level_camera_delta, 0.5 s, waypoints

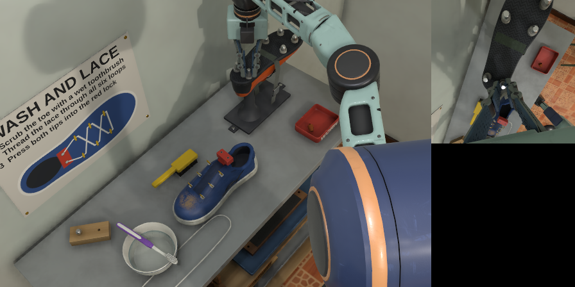R 21 912 945, 0 100 0, 100 0 -7, 15. Base. Camera 1132, -6 79 61, 100 7 0

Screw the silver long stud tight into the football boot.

R500499500500536500485 B500500500
